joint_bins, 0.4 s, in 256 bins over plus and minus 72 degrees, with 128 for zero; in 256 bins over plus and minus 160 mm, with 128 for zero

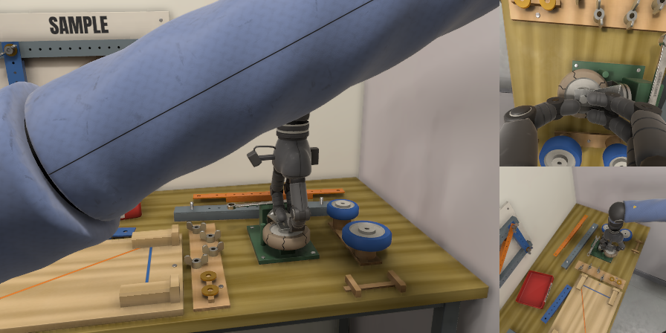R joints 25 120 -32 119 -74 21 116, 410 -718 66, -1 0 -100, 99 -13 -1, 10, tips 0 -16 157, 15 15 159, -15 18 159. Torso joints 466. Base. Camera -316 -415 434, 91 -28 -30, -30 -96 -2

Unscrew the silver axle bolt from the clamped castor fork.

123 133 127 129 136 130 156 25 128 127 129 128 129 128 128 128 128 127 128 128 128
